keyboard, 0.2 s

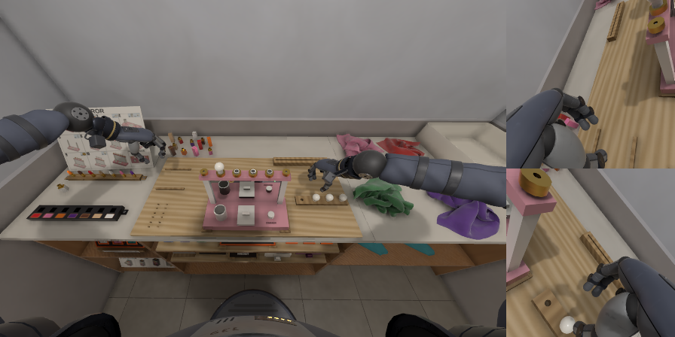R 242 507 384, 0 100 -1, -37 1 93, 42, tips 15 18 124, 24 75 125, 6 75 126, -10 40 66, -21 39 60. L -356 422 435, 0 100 1, -77 0 -64, 35, tips 16 -22 124, 23 -72 125, 6 -72 125, -10 -40 66, -21 -39 59. Base. Head 0 48. Camera 1456, 0 74 67, 100 0 0

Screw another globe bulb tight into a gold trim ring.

R> d15 f32 q6 L> x1
